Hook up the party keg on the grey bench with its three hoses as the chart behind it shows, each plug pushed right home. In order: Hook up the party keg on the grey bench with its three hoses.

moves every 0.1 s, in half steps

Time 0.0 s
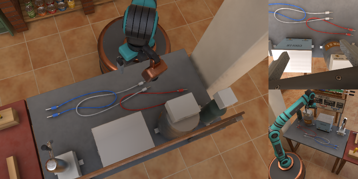C569 R513679344500600500580500560110

R500498503
E501510
E504533
E508560
E509574
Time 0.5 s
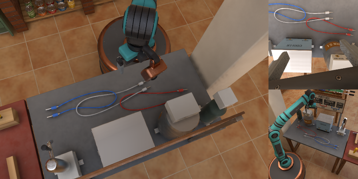C569 R513679344500600500580500560110

E508565
hold
hold
hold
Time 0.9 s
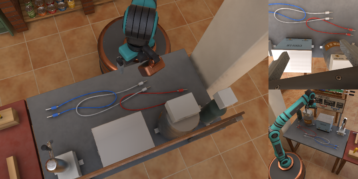C569 R513679344500600500580500560110

hold
hold
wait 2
R486500539486504492500
R471504573474508485500
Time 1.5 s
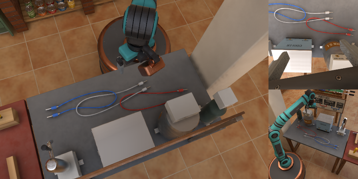C569 R513679344500600500580500559110

R458506608461514479500
R453508624456516476500
R452510622454516475500
R450512623453516476500
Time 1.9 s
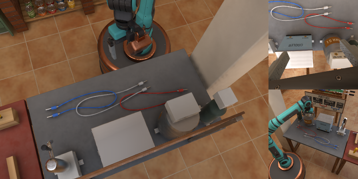C569 R506680360511597479585501553110

R449508622454516476500
R450508622455516478500
R452506615457516478500
R453506611459514480500
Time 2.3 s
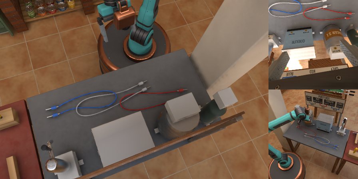C569 R499682378521588456589502546110

R454504605461514480500
R457504601462514481500
R459504596467512482500
R469502574475510487500
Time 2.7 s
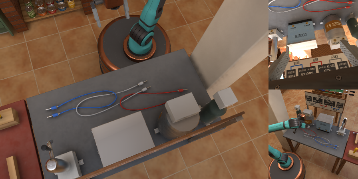C569 R492683393526574438592501540110

hold
hold
hold
R497500503500500500500
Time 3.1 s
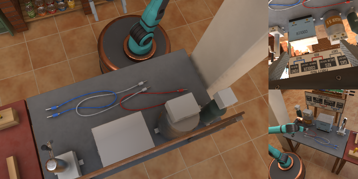C569 R490683398527569433593500537110

hold
hold
R490520483503516499460
R483542463506530496460
R475560443507544494460
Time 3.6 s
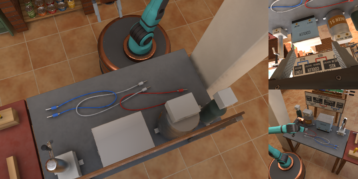C569 R489686395522570432595499530070

R473568436506550494460
R473572434507552496465
R473572433507554495500
R473572434507554495500
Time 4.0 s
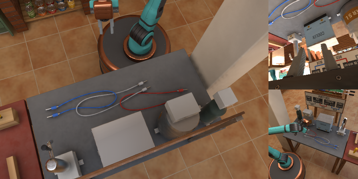C569 R485696387508573432600495507034

R471572434506554494500
R472572434508554496500
R472572436508554495500
R473572435508554497500
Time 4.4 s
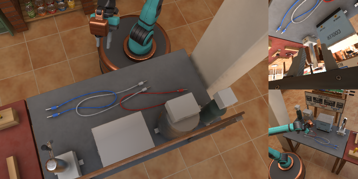C569 R481708376490576436597493476034

R472572434507554496500
R473572435507554496500
R475572437507554495500
R474572437507552495500
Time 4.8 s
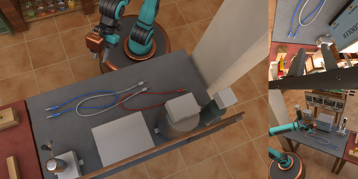C569 R477718367477579443588492453034

R474572439507552496500
R476572439508552495500
R477572440508554494500
R477572441508554494500
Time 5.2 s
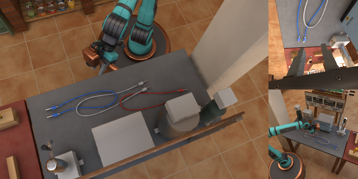C569 R474728358465582454572492431034

R476572440509554495500
R476572440507554495500
R478572441508552496500
R479570442508552496500
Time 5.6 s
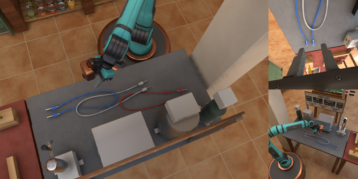C569 R470741347456585470548494412034

R481570442509552496500
R480572441509554496500
R481572442509554495500
R481572443508554494500
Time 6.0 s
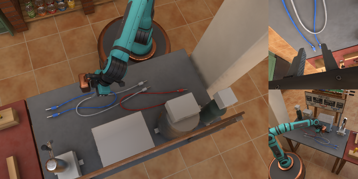C569 R467752338453587487522497402034

R483568446508550494500
R487548461507538497500
R493528477
hold
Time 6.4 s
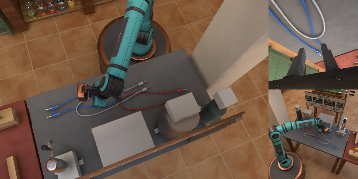C569 R465760332453588499503500400034

hold
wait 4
R500496504
R500494504
hold
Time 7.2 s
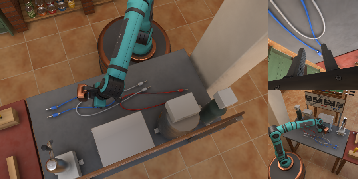C569 R465760332453588499502500400034

hold
hold
hold
R494528504500500494492
R484560504500500488500
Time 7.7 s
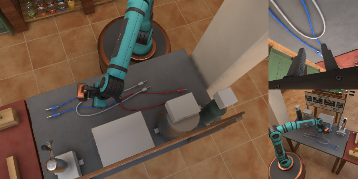C569 R465760332453588499502500400034

R476590503500498482500
R472602503500498482500
R476600503500498482500
R480592503498500484500
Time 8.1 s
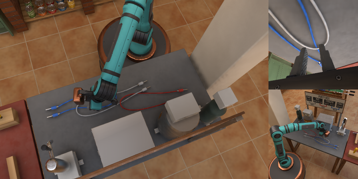C569 R461774332461592500503501400026

R486574504498500488500
R492556504
R496542504
R498532504
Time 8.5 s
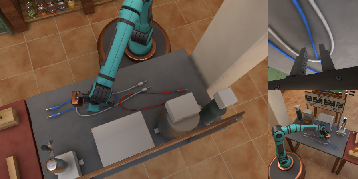C569 R459784332466594499503500400026

R500522502
hold
hold
hold
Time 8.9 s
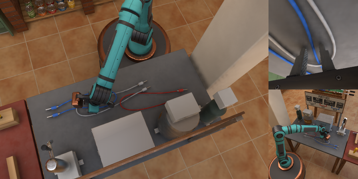C569 R459787332466594499503500400026

R500498502500500500474
hold
R500496502
hold
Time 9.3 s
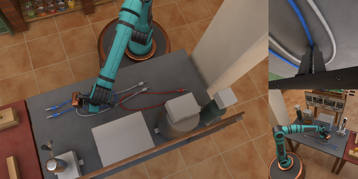C569 R459787332466594499503500400005

hold
hold
R520480511500498500500
R539466519500494500500
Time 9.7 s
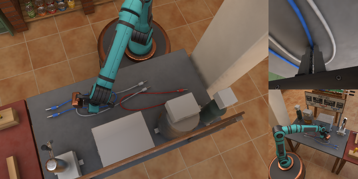C569 R459787333466594499503500400005

R563462528500492500500
R579470535500490500500
R590484538500488500500
R596490540500488500500
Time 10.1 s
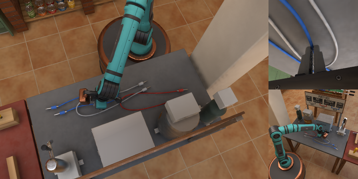C569 R469783337466594498508500400005

R597494543500486500500
R598496543500488498500
R598498543500486498500
R597498543500488498500
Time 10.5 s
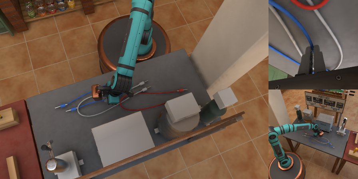C569 R484782343466594495514500401005

R599498543500486500500
R598504542500488500500
R591514538500488500500
R579526536500490498500
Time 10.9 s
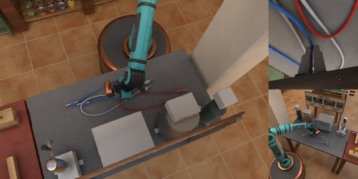C569 R498783348466594493521501402005

R554524526
hold
R515506508
hold
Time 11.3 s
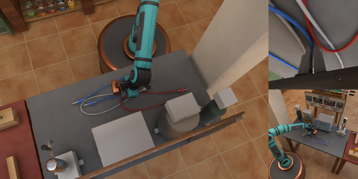C569 R505786351467594492524500403005

R503498503
hold
hold
hold
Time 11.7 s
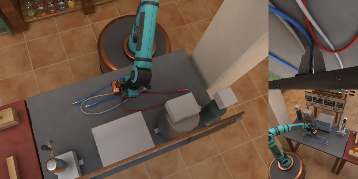C569 R505786351467594492524500403005

hold
R500498502500500500510
R500498502500500500509
hold
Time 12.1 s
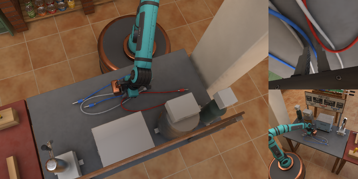C569 R505786351467594492524501403015

hold
R500492502
R500464502
R494434501498498501520
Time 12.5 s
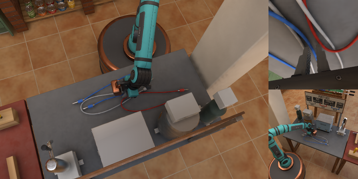C569 R505786351467594493524501403014

R475420492495496511500
R452424484492494525500
R426440473489490536500
R410456466487488544500
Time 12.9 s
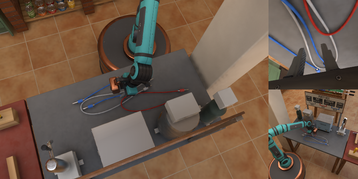C569 R500775349459591489526500403034

R401462461483486549500
R395466459483486551500
R395468460482484553500
R399468461483486551500
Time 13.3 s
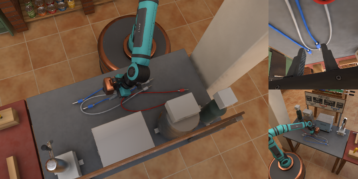C569 R487771344442579480532500405034

R428476471487488538500
R455484483
hold
hold
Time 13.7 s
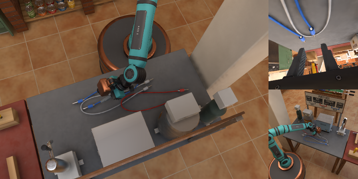C569 R476767340430566472537500407034

hold
R501498503499500502500
hold
hold
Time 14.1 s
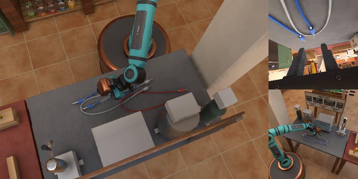C569 R475767339429564472538500407034

hold
R473522491497498501494
R447546481496496505500
R423572471495494507500
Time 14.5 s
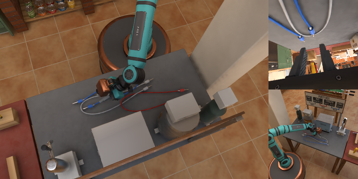C569 R474768339429564471538500407028

R418582468497494507500
R437570475
R459556484
R481544494
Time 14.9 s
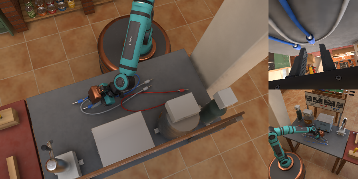C569 R463781334428561468540500409028

R491536500
R497526501
R499514502
hold
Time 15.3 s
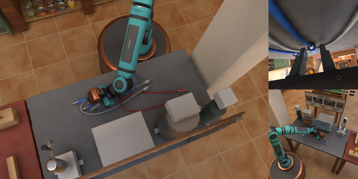C569 R461786333428561468541500409028

hold
hold
R501496503500500500472
hold
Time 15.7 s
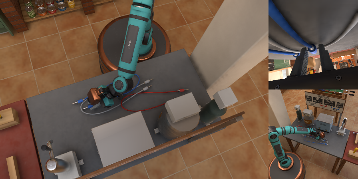C569 R462786334428561468541500409016

hold
hold
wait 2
R492468492500490500500
R483440484500482500500
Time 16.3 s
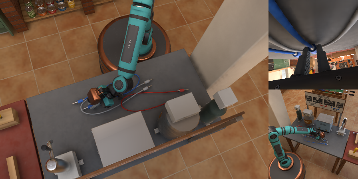C569 R461785333428561467542500409015

R471422472501472498500
R465424466504466497500
R463442463507460495500
R465458461511456493500
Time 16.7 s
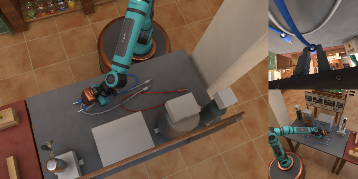C569 R456775328436564457557502418015

R466470461514454490500
R464478461515452489500
R464480459513452490500
R463482460514452491500
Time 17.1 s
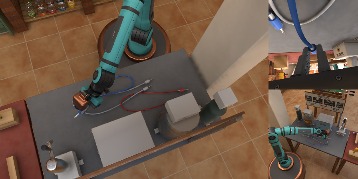C569 R452772323449570450573504431015

R462484459513452490500
R461486460515450490500
R463488460514448489500
R463488462514448489500
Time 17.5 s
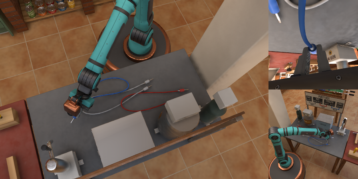C569 R445771316468577445589505454015

R465492462515448490500
R467494463515448489500
R465498460507448491500
R461498456498448492500
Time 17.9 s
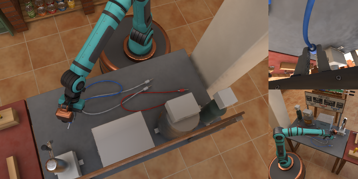C569 R440770310487582445598502479015

R456500453486450495500
R455504453481450495500
R457510455477450496500
R460514456476450497500
